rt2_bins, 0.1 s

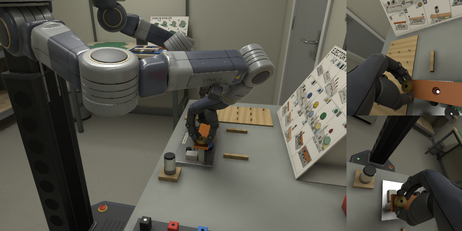R 470 -118 85, 0 0 -100, -89 46 0, 21, tips 15 28 124, 23 65 125, 6 64 124, -10 40 65, -21 39 59. L 468 117 85, 0 -1 -100, -83 -56 0, 22, tips 15 -27 125, 24 -63 126, 7 -64 126, -10 -40 66, -21 -39 59. Base. Camera 545 -718 426, -22 88 -42, 97 24 -2

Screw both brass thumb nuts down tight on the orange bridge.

0 128 127 128 128 128 86 241 128 128 128 128 128 128 128 128 128 128 128 128 128 128 128 128 129 128 128 128 85 241 128 124 127 128 130 128 127 129 128 128 128 126 128 128 126 128 128 128
